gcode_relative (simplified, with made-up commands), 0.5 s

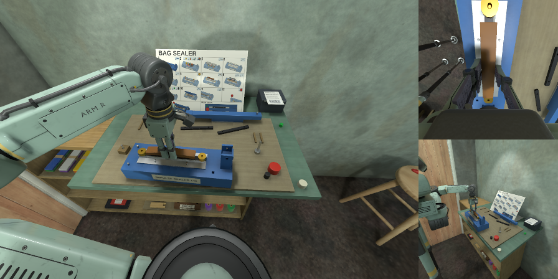R 571 109 124, 0 1 -100, 99 -14 0, 26. Base. Camera 236 -3 519, 69 -2 -73, -4 -100 0

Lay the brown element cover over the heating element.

G91 G1 X0.1 Y-0.1 Z-11.4 A0.0 B0.0 C0.0 S23.8
